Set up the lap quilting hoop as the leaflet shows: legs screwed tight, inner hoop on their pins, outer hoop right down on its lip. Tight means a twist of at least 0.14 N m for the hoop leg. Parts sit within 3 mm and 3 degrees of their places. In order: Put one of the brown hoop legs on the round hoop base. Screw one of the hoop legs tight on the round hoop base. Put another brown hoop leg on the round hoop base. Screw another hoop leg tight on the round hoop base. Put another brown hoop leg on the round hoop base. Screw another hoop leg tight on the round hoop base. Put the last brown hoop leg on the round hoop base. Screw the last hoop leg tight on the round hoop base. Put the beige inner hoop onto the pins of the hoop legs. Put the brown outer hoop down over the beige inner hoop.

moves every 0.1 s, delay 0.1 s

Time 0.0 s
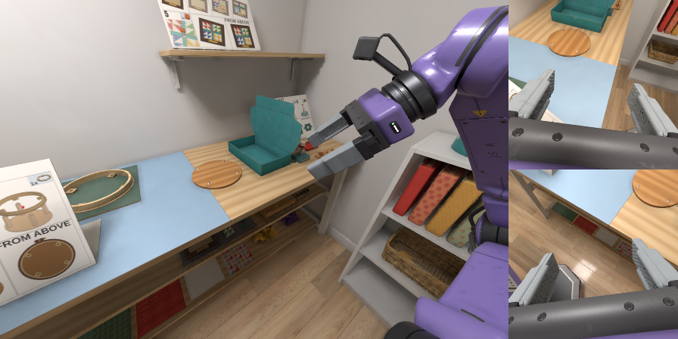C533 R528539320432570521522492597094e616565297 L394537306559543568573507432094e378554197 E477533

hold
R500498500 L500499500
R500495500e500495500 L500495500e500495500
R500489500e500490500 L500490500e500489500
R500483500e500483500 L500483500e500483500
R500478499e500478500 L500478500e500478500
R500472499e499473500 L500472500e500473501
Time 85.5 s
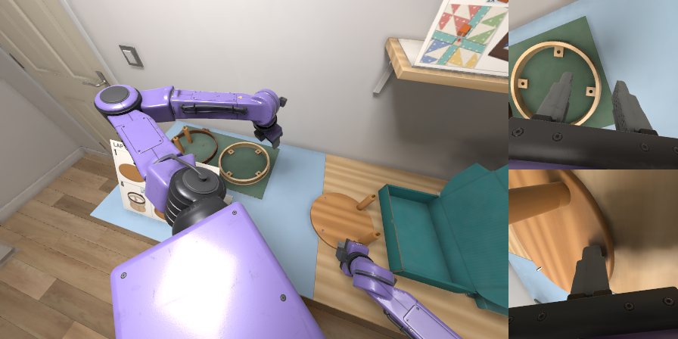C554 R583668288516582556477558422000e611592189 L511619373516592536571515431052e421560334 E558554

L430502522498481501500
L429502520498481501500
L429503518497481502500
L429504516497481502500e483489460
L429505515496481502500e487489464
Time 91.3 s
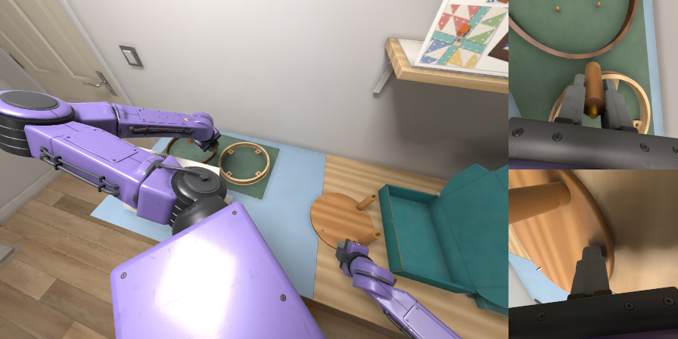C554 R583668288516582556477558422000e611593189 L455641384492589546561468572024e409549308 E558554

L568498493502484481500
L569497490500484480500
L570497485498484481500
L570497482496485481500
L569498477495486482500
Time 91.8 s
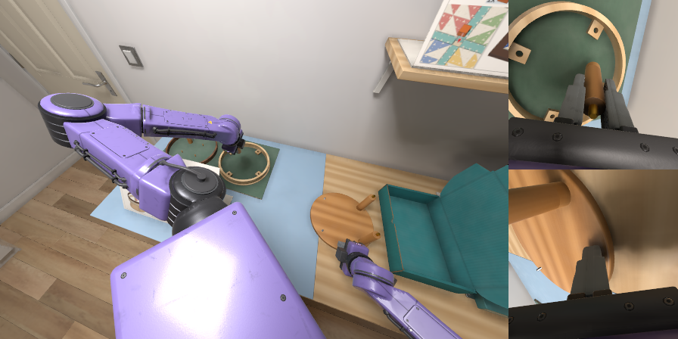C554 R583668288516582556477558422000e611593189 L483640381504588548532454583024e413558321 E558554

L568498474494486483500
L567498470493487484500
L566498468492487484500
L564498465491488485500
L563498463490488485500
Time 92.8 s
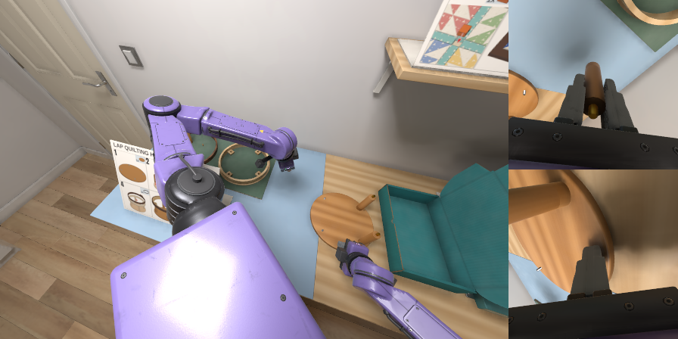C554 R583668288516582556477558422000e611593189 L537638355527590533479472594024e440576350 E558554

L548499447487484496500
L543499444486482499500
L539499442486481502500
L532499441486481505500
L527499442486482507500e567506496
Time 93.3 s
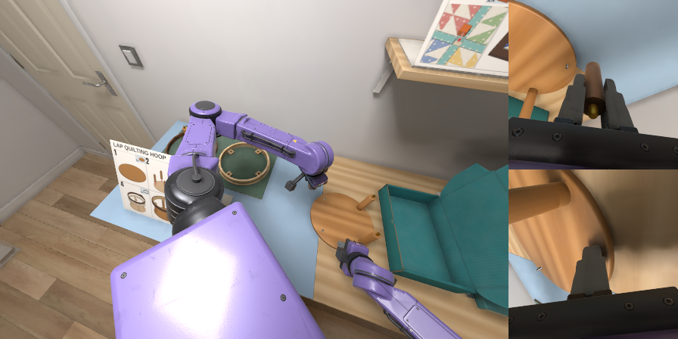C554 R583668288516582556477558422000e611592189 L558638331524595521454492588024e473584358 E558554

L521500444486482509500e561504492
L516500446486483511500e556502489
L512500450487484511500e550499487
L509500456489486510500e540498488
L506499466491490508500
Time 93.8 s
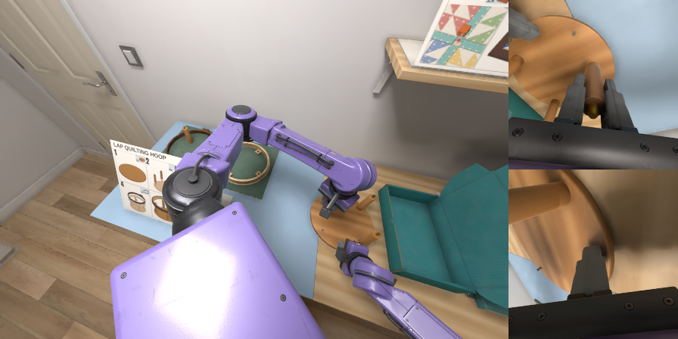C554 R583668288516582556477558422000e611593189 L566638311509599508435500576024e493585356 E558554

L504499476493493506500
L502500487496496504500
L501500494
hold
hold
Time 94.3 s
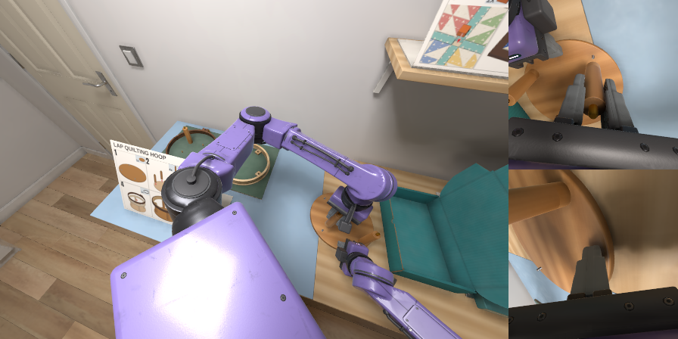C554 R583668288516582556477558422000e611593189 L568638301500600500428500569024e501584353 E558554

hold
Le500494501
L501500500e501482502
Le502471502
Re500500501 Le503463501
Le503460499
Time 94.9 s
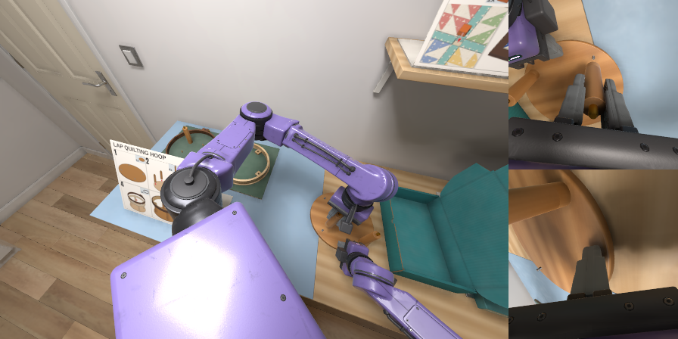C554 R583668288516582556477558422000e611592189 L568638301500600499427500569024e502580353 E558554

Le503459497
Le504458494
Le504463493
hold
hold
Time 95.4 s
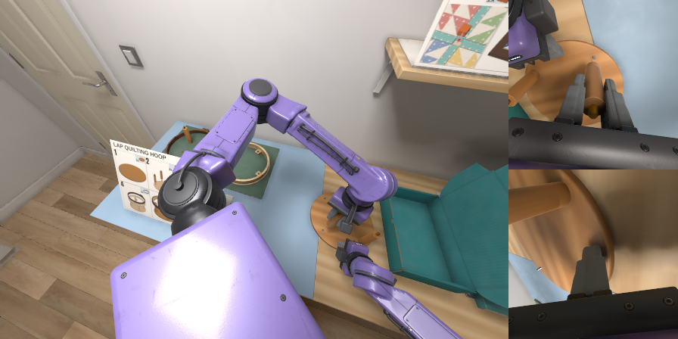C554 R583668289516582556477558422000e611592189 L568638301500600499427500569024e504563352 E558554

hold
hold
hold
L500507500
L500514500
L500522500
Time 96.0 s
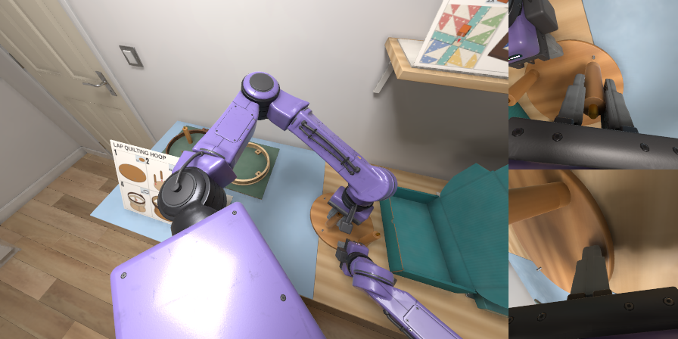C554 R583668288516582556477558422000e611592189 L568639301500600499427500569024e504561351 E558554

L499527500
L500526500
L500523500
L500519500
L500517500
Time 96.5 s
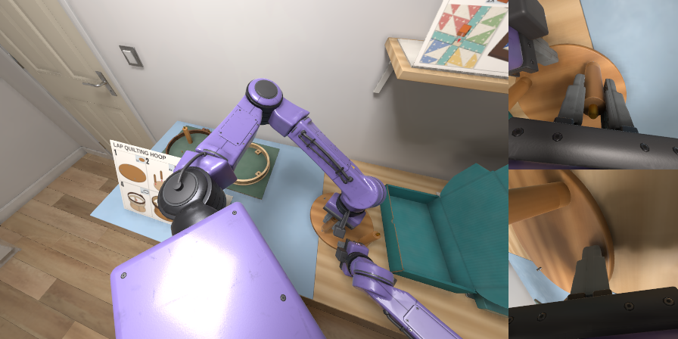C554 R583668288516582556477558422000e611592189 L568649301500600499427500569024e506565351 E558554

L500515500e502510500
L500513500501503500500e502509500
L501508500500523500500e500511501
L501504500500545500500e497512503
L500503500500562499500e496514503
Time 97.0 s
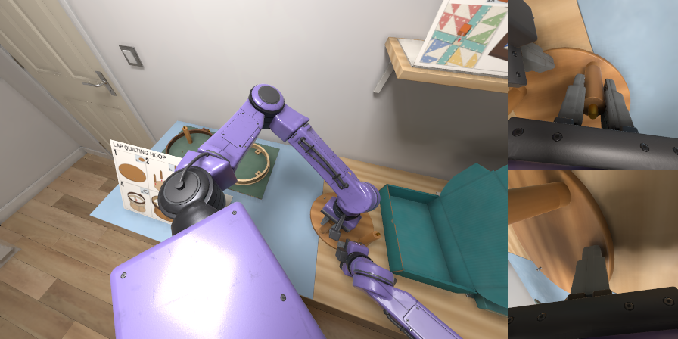C554 R583668288516582556477558422000e611592189 L568653301500600500437500578024e507569351 E558554

L500503500500569500500
L501503500500572500500e496514503
L501503500500573500500
L501503500500573500500e496516502
L500503500500573500500
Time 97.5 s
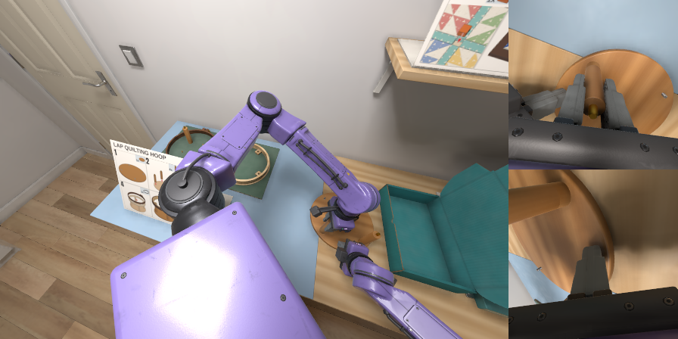C554 R583668288516582556477558422000e611592189 L568653301500600500529500596024e506574352 E558554

L500503499500573500500e495517502
L500503499500574500500
L500503499500574500500e496516501
L500503499500573500500
L500503499500573500500e497515500
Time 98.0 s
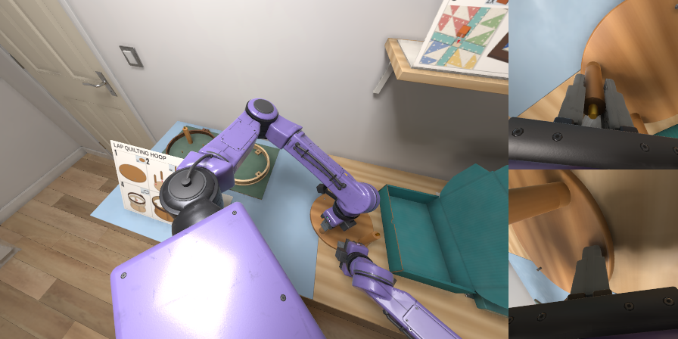C554 R583668288516582556477558422000e611592189 L568654301500600501597500523024e504580352 E558554

L500503499500573500500
L500503499500573500500e498513499
L500503499500573500500
L499503499500573500500e497514499
L499503499500574500500
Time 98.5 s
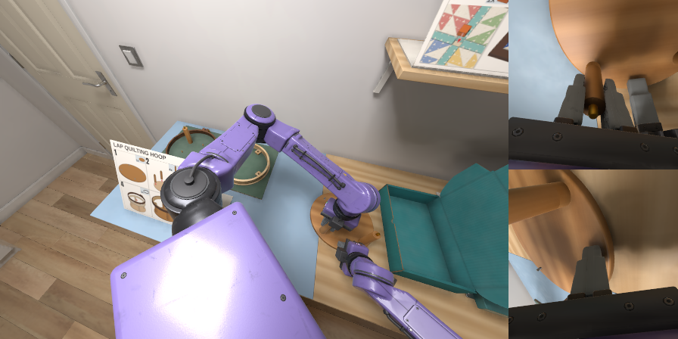C554 R583668288516582556477558422000e611592189 L568653301500600500577500436024e503583352 E558554

L499503499500574500500e497513499
L499503499500574500500e497513499
L499503500500573500500
L499503500500569500500e496513499
L499503500500550500500
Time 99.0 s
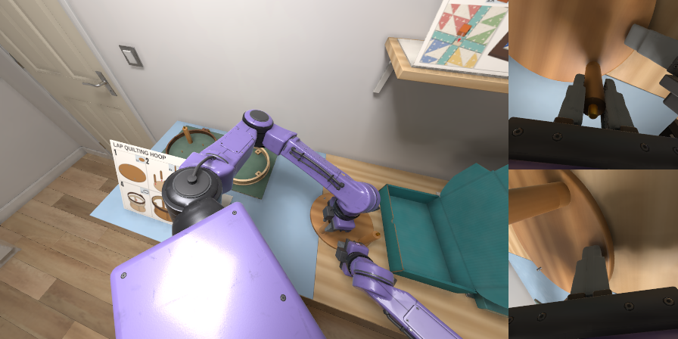C554 R582668288516582556477558422000e611592189 L568653301500600500483500401024e502587352 E558554

L499503500500528500500
hold
hold
hold
hold
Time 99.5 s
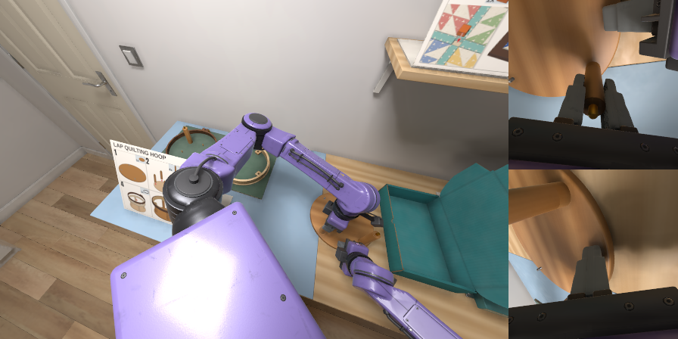C554 R583668289516582556477558422000e611592189 L568653301500600500443500418024e501589352 E558554

L499503501500493500510
L500503501500482500509
L500503501500464500500e502495500
L501500501500448500500e502494500
L501500500500438500500
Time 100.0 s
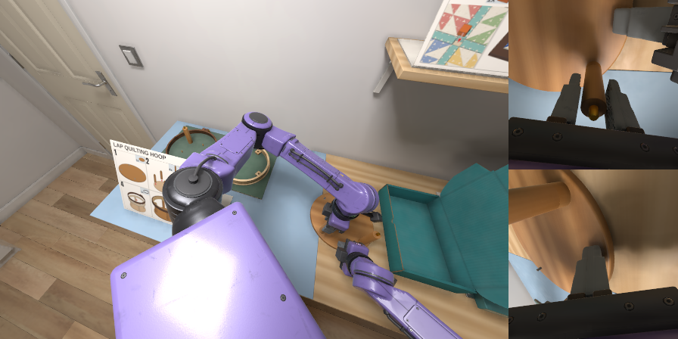C554 R583668288516582556477558422000e611592189 L568654301500600500465500406033e502589352 E558554

L501500500500433500500e502491501
L500500500500432500500
L500500500500431500500e503492500
L500500501500431500500
L501500501500430500500e503491500
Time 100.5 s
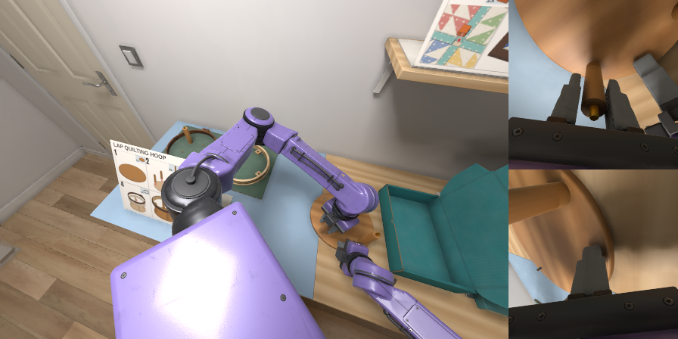C554 R583668288516582556477558422000e611592189 L567654301500600500556500417033e503585352 E558554

L501500500500430500500
L501500500500430501500e503491500
L500500500499431501500
L500501501499431500500e503490499
L500501500500431500500e502490500
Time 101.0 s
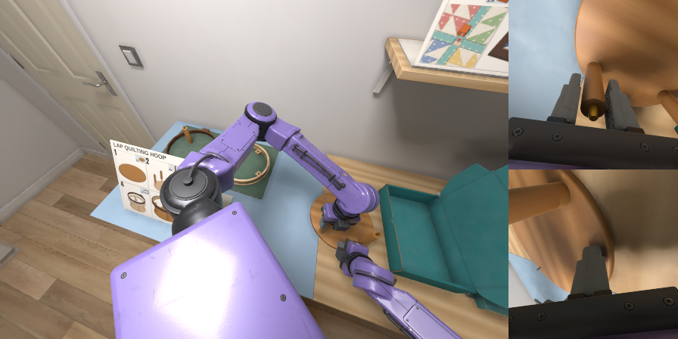C554 R583668288516582556477558422000e611592189 L567654301500600500600500503033e504581352 E558554

L500500500500430500500
L501500500500430500500e502489500
L501500501500431500500
L501500500500431500500e503489499
L500500500500431500500
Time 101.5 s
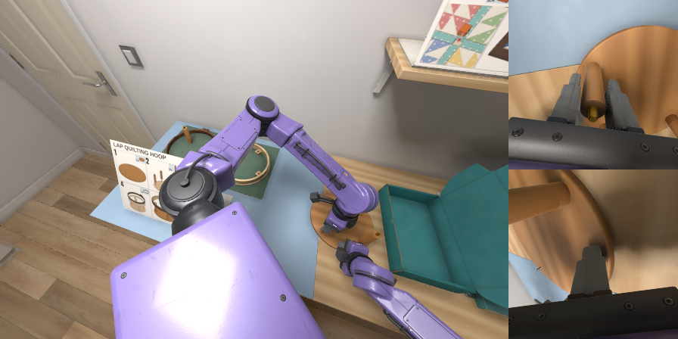C554 R583668288516582556477558422000e611592189 L568654301500600500552500585033e505576352 E558554

L500500500499430501500e502489499
L500500500499430500500
L501500501499431500500e504489497
L501500500500431500500e503489498
L501500500500431500500
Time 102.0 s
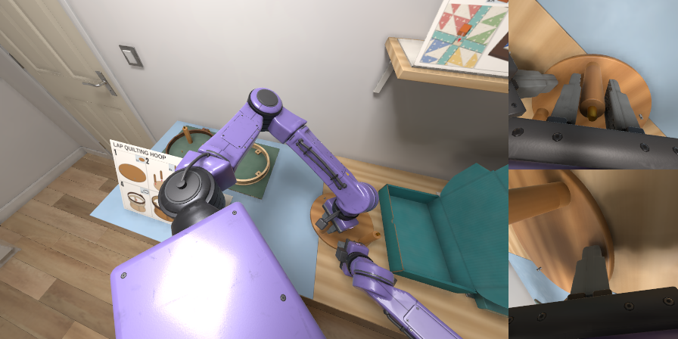C554 R583668288516582556477558422000e611592189 L568654301500600500448500586033e507570351 E558554

L500501500500432500500e505488496
L500500501500441500500
L500500501500455500467
L501500501500482500500e501498499
L501500500500510500500
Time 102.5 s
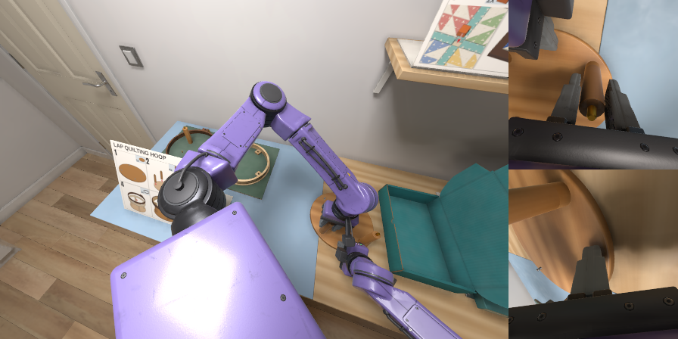C554 R583668288516582556477558422000e611592189 L567654301500600500404500529033e508566350 E558554

L501501500499537500500e498510502
L500500500500555500500e495513504
L500501500500565500500
L500501500500570500500e496515503
L500500500500571501500
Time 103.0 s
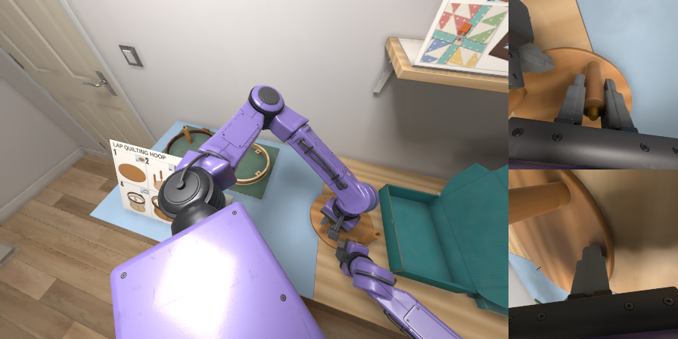C554 R582667288516582556477558422000e611592189 L568654301500600500437500578024e507568351 E558554

L500500500500572501500e497515503
L500500501500572500500
L500500501500572500500e496514502
L500500501500571500500
L500500501500571500500e497512501
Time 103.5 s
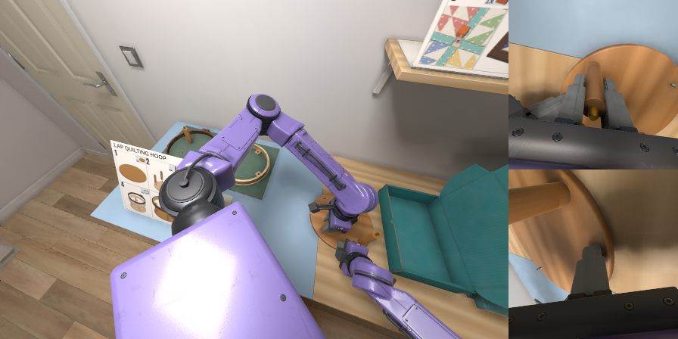C554 R582668289516582556477558422000e611592189 L568655301500600500535500594024e505575352 E558554

L500500501500571500500e498513500
L500500501500571500500
L500500501500572500500e496513501
L500500501500572500500
L500500501500572500500e496512501
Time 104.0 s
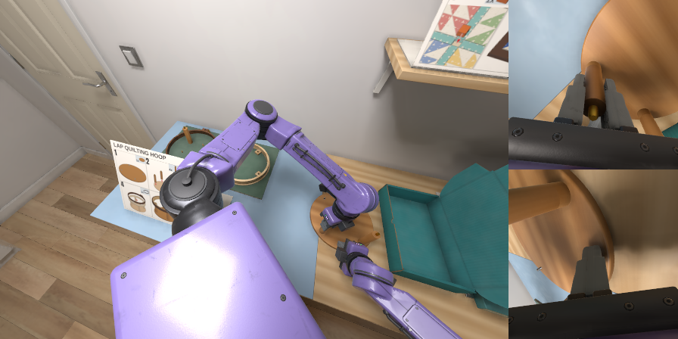C554 R582668289516582556477558422000e611592189 L568654301500600500598500520024e504579352 E558554

L500500501500571500500
L500500501500571500500e497512500
L500500501500572500500
L501500501500572500500e495512501
L501500501500571499500
